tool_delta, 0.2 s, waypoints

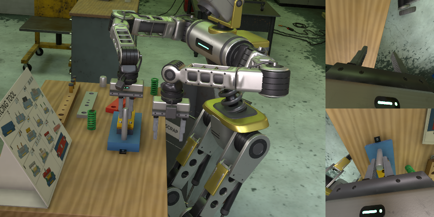R -75 708 1625, 0 100 -1, -100 0 -1, 20. L 68 691 1444, -1 100 0, 100 1 0, 68. Base. Camera 833, 3 38 92, 100 -7 0

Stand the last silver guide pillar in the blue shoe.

R499500506500498500490 L499498500500500500500 B500500500
